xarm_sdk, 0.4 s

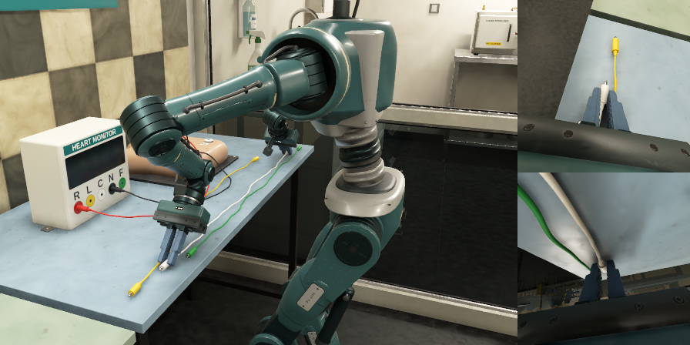R 293 -439 16, 0 -69 -72, 100 1 0, 11. L 284 377 16, -1 71 -70, 100 1 0, 11. Base. Camera -223 1132 538, 35 -87 -35, -93 -37 1
right.set_servo_cartesian([292.5, -438.7, 15.6, -179.9, 43.9, 90.4])
right.set_gripper_position(87)
left.set_servo_cartesian([283.8, 376.9, 16.4, -179.6, -45.6, 90.1])
left.set_gripper_position(87)
base.move(0.0, 0.0, 0.0)

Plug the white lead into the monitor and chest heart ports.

right.set_servo_cartesian([307.8, -425.4, 80.2, -182.5, 37.0, 86.3])
right.set_gripper_position(0)
left.set_servo_cartesian([299.6, 365.0, 66.9, -179.8, -45.3, 80.6])
left.set_gripper_position(0)
